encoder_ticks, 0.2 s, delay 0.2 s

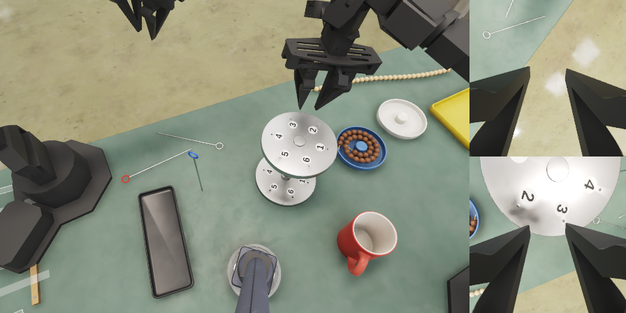R joints 59 32 48 13 100 37, 281 -14 207, -19 12 -98, -39 90 18, 30. L joints 41 -9 90 -5 103 25, 293 291 280, 0 11 -99, 27 96 10, 30. Camera -72 18 599, 46 14 -88, 30 -95 1
2720,2409,2593,2195,3183,2473,30,2514,1944,3069,1993,3223,2327,30

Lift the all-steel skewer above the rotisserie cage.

2643,2316,2728,2358,3131,2139,30,2555,1942,3149,1993,3143,2167,30
